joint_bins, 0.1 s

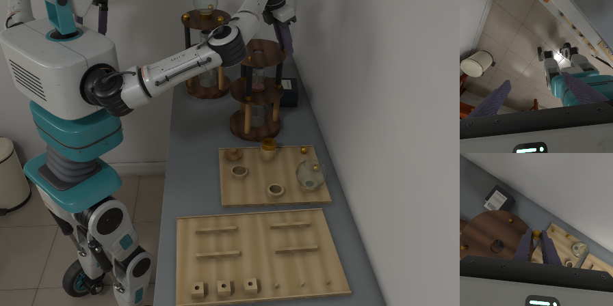R joints 116 38 -98 59 -90 93 -140, 635 -359 365, 31 -12 -94, -35 -94 0, 23. L joints 128 58 -97 116 -46 110 -115, 284 250 344, -26 0 -97, 0 -100 0, 128. Torso joints 401. Base. Camera -468 -1098 984, 58 52 -63, 67 -74 0

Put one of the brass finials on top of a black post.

126 110 130 103 129 128 114 33 128 128 128 128 128 128 128 255 128 128 128 128
